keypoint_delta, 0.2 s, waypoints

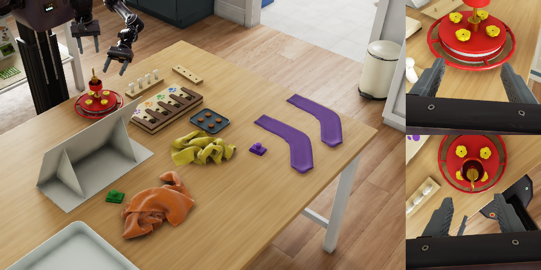R -468 1018 1761, 0 100 0, -99 0 -17, 52. L -416 1218 1913, -30 41 -86, -95 0 32, 72. Base. Camera 2112, 0 64 77, 100 0 0

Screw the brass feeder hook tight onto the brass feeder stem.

done
